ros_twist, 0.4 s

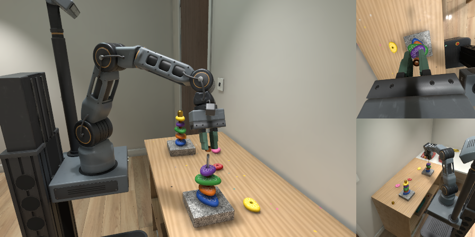R 430 -342 1035, -1 -38 -93, -100 4 0, 17. Base. Camera 214 -891 1294, 21 93 -29, 97 -23 -2

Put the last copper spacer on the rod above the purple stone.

twist: {linear: {x: 0.002, y: -0.002, z: -0.050}, angular: {x: 0.00, y: 0.00, z: 0.00}}
gripper: {position: 0.000}
cmd_vel: {linear: {x: 0.000, y: 0.000}, angular: {z: 0.000}}
